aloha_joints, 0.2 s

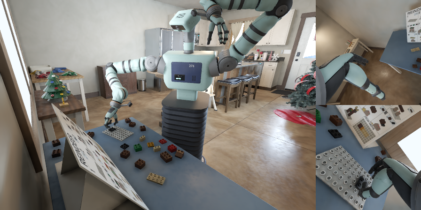R joints 26 85 -46 125 45 -66 101, 430 -360 773, 0 0 -100, 97 -23 0, 17, tips 14 19 90, 14 60 92, 5 37 62. L joints 160 71 -90 122 -115 137 -120, 330 151 1230, 0 0 -100, -82 -57 0, 81, tips 13 10 103, 18 -89 104, 3 -90 105. Torso joints 197. Base. Camera 1067 156 1194, -88 -32 -34, -34 94 0
[2.793, 1.239, -1.564, 2.136, -2.008, 2.389, -2.102, 1.00, 0.013, 0.010, 0.103, 0.018, -0.089, 0.104, 0.003, -0.090, 0.105, 0.457, 1.488, -0.802, 2.189, 0.780, -1.153, 1.760, 0.22, 0.014, 0.019, 0.090, 0.014, 0.060, 0.092, 0.005, 0.037, 0.062, 0.197, 0.000, 0.000, 0.000]

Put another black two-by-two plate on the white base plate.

[2.791, 1.239, -1.564, 2.136, -2.009, 2.387, -2.101, 1.00, 0.013, 0.010, 0.103, 0.018, -0.089, 0.104, 0.003, -0.090, 0.105, 0.577, 1.354, -0.848, 2.152, 0.841, -1.313, 1.791, 0.34, 0.013, 0.011, 0.091, 0.013, 0.067, 0.091, 0.005, 0.037, 0.063, 0.197, 0.000, 0.000, 0.000]
